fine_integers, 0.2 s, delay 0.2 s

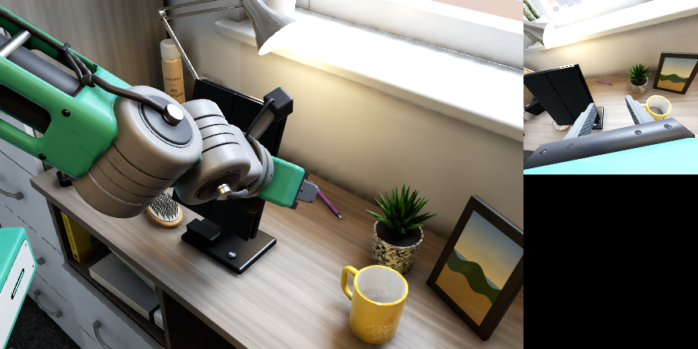R 547 178 259, 38 66 -65, 84 -54 -7, 64. Camera 482 -399 693, 5 81 -59, 100 -6 0
54726,17753,25944,-22112,-11646,-9764,6361

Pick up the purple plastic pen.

60788,25524,22277,-21255,-14079,-8399,6361
